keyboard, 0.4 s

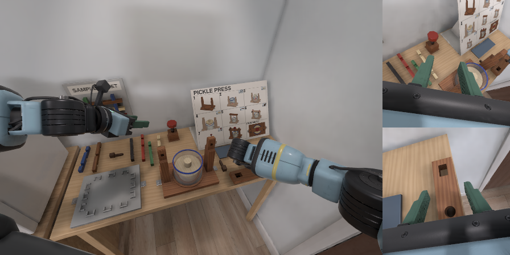R 314 538 400, 71 67 21, 27 1 -96, 63. L -171 307 400, 43 57 70, 85 0 -53, 44. Base. Camera 591, 0 64 77, 100 0 0

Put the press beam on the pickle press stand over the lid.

R> d5 f29 w4
